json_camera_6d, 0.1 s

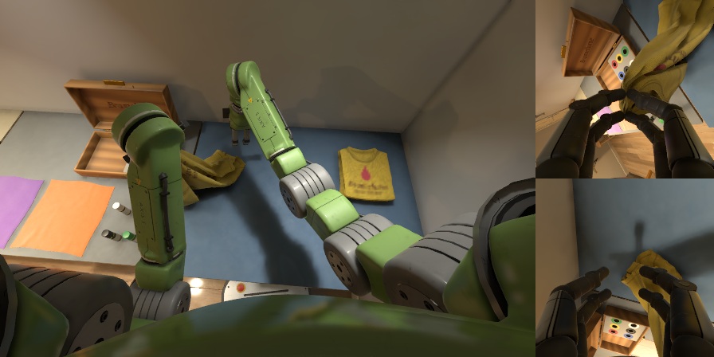R -101 -156 795, -17 33 93, 16 94 -31, 41, tips 19 -29 146, 18 28 147, -18 28 146, -18 -28 146. L -291 -64 559, -47 -1 88, 52 81 29, 0, tips 19 9 145, 18 -6 143, -18 -7 144, -18 8 144. Base. Head -6 63. Camera 779, 0 -45 -89
{"right": {"position": [-0.101, -0.156, 0.795], "rotation": [0.972, -0.092, 0.216, 0.156, 0.939, -0.305], "gripper": 0.041, "thumb": [0.019, -0.029, 0.146], "index": [0.018, 0.028, 0.147], "middle": [-0.018, 0.028, 0.146], "ring": [-0.018, -0.028, 0.146]}, "left": {"position": [-0.291, -0.064, 0.559], "rotation": [0.714, -0.592, 0.375, 0.517, 0.806, 0.288], "gripper": 0.000, "thumb": [0.019, 0.009, 0.145], "index": [0.018, -0.006, 0.143], "middle": [-0.018, -0.007, 0.144], "ring": [-0.018, 0.008, 0.144]}, "base": [0.000, 0.000, 0.000], "head": [-0.100, 1.099]}

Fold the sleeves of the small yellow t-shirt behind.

{"right": {"position": [-0.114, -0.139, 0.810], "rotation": [0.952, -0.212, 0.220, 0.274, 0.912, -0.305], "gripper": 0.046, "thumb": [0.019, -0.032, 0.146], "index": [0.018, 0.032, 0.147], "middle": [-0.018, 0.032, 0.146], "ring": [-0.018, -0.032, 0.146]}, "left": {"position": [-0.291, -0.064, 0.559], "rotation": [0.713, -0.592, 0.374, 0.518, 0.806, 0.288], "gripper": 0.000, "thumb": [0.019, -0.012, 0.132], "index": [0.018, 0.023, 0.125], "middle": [-0.018, 0.023, 0.125], "ring": [-0.018, -0.022, 0.125]}, "base": [0.000, 0.000, 0.000], "head": [-0.099, 1.099]}
